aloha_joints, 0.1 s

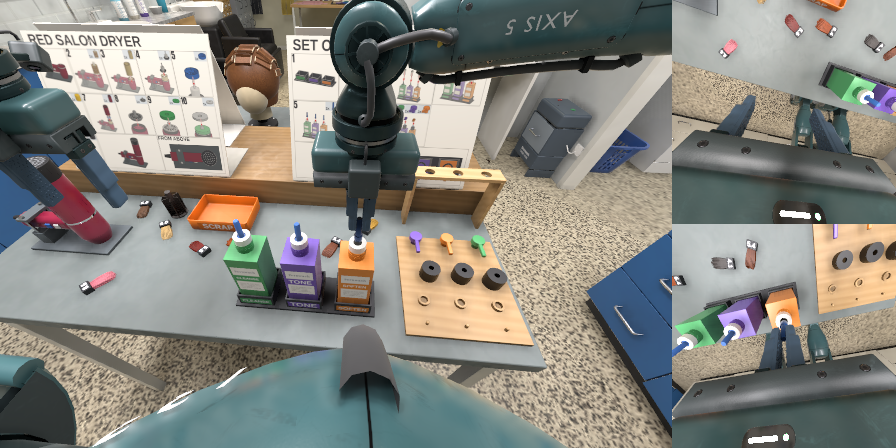R joints 120 16 -101 105 -63 81 -96, 363 -3 210, 1 -1 -100, 1 -100 1, 7. L joints 123 79 -95 119 -70 111 -133, 331 351 257, 1 0 -100, 6 -100 0, 76. Torso joints 344. Base. Head 5 46. Camera 110 7 465, 69 6 -72, 9 -100 0
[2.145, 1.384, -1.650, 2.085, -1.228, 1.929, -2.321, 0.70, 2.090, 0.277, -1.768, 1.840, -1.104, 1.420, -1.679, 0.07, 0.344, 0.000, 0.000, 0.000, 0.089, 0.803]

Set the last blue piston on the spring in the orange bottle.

[2.144, 1.384, -1.650, 2.085, -1.228, 1.929, -2.321, 0.70, 2.085, 0.276, -1.773, 1.840, -1.110, 1.415, -1.679, 0.00, 0.344, 0.000, 0.000, 0.000, 0.090, 0.802]
